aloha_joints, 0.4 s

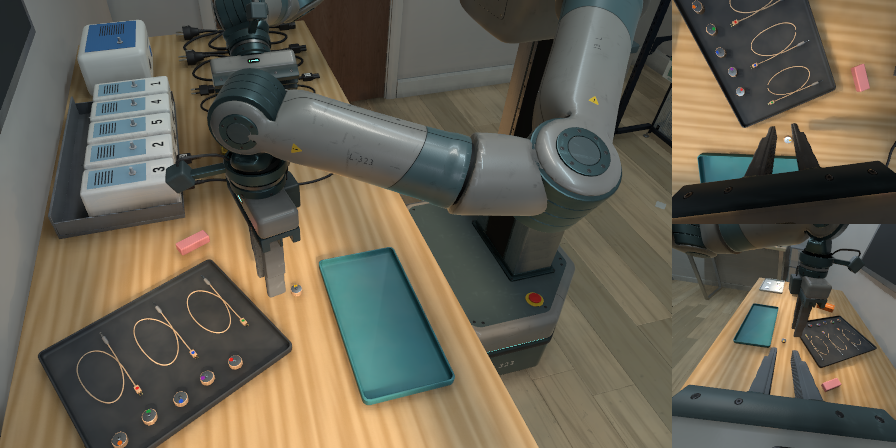R joints 63 0 -65 82 79 -55 157, 599 302 130, 0 84 -55, 100 0 0, 26. L joints 60 54 -50 86 72 -103 35, 637 467 55, 0 -1 -100, 20 -98 1, 28. Torso joints 649. Camera 673 958 605, -19 -71 -68, -97 26 0
[1.055, 0.939, -0.866, 1.497, 1.251, -1.805, 0.611, 0.22, 1.106, 0.007, -1.127, 1.433, 1.372, -0.956, 2.737, 0.21, 0.649]

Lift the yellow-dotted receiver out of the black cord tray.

[1.136, 0.910, -0.954, 1.382, 1.260, -1.767, -0.072, 0.22, 1.084, -0.096, -1.150, 1.294, 1.349, -0.911, 2.679, 0.21, 0.648]
